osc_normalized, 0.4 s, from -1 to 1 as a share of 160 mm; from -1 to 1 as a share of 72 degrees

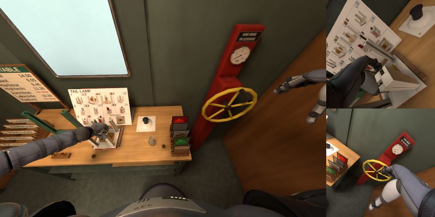R 330 -400 533, 0 0 -100, 100 0 0, 96, tips 15 -12 123, 21 106 124, 4 106 125, -13 107 122, -28 104 102. L 496 386 85, 2 14 -99, -99 14 0, 44, tips 15 -16 125, 24 -75 125, 6 -76 125, -9 -40 62, -21 -39 56. Base. Camera 127 -3 769, 65 -3 -76, -5 -100 0

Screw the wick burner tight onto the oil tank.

[0.000, 0.000, 0.000, 0.000, 0.000, 0.000, -1.00, 0.000, 0.000, 0.000, 0.000, 0.000, 0.000, 0.000, 0.000, 0.000, 0.000, 0.000, 0.000, 0.000, 0.000, 0.000, 0.003, 0.003, 0.002, 0.001, -0.005, 0.439, 0.21, -0.001, -0.020, 0.001, 0.001, 0.023, 0.000, 0.000, 0.018, 0.001, -0.006, -0.006, 0.022, -0.001, 0.000, 0.022, 0.000, 0.000, 0.000]
